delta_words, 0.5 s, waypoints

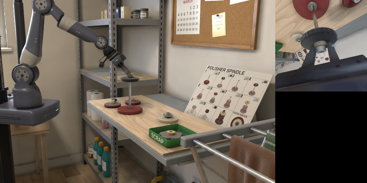R -42 218 1485, 65 76 4, -6 0 100, 34. Base. Camera 1277, 0 21 98, 100 0 0

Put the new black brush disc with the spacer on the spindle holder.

R down 84 close 9 B500500500
